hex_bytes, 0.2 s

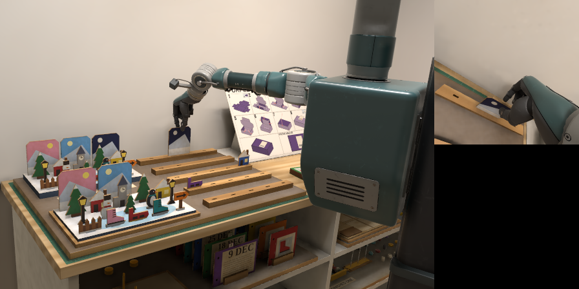R -108 341 1455, -5 100 6, -56 -7 83, 6, tips 15 31 124, 16 62 126, 7 43 74, -10 41 66, -22 39 59. Base. Camera 1280, 2 27 96, 100 -6 0

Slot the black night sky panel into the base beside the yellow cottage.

7F87F488E800800800FED8008277F68007E6800800800800800800800800800800800800800
